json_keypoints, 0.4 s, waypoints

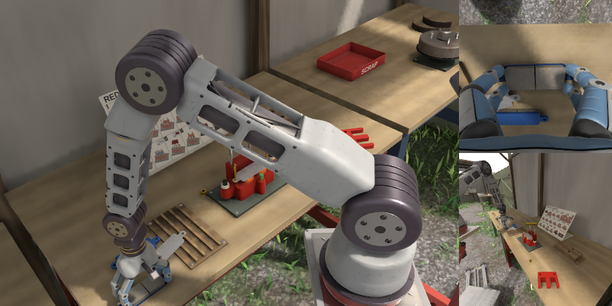R 684 -121 838, 1 0 -100, 74 68 1, 98, tips 19 -58 146, 18 56 146, -18 56 146, -18 -56 146. Base. Camera 420 529 1752, 4 -79 -61, -100 -1 -5
{"arm": {"points": [682.5, -121.2, 957.8, 640.2, -161.3, 837.4, 727.2, -81.5, 838.1], "thumb": [18.6, -58.3, 146.4], "index": [18.4, 55.9, 146.0], "middle": [-18.4, 55.7, 146.3], "ring": [-18.4, -56.4, 146.2]}, "base": [0.0, 0.0, 0.000]}

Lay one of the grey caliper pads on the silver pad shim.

{"arm": {"points": [682.3, -121.3, 958.0, 647.0, -154.9, 837.6, 720.2, -87.8, 838.3], "thumb": [18.5, -42.8, 148.6], "index": [18.4, 27.5, 146.1], "middle": [-18.4, 27.3, 146.4], "ring": [-18.4, -27.4, 146.3]}, "base": [-0.2, -0.1, 0.000]}
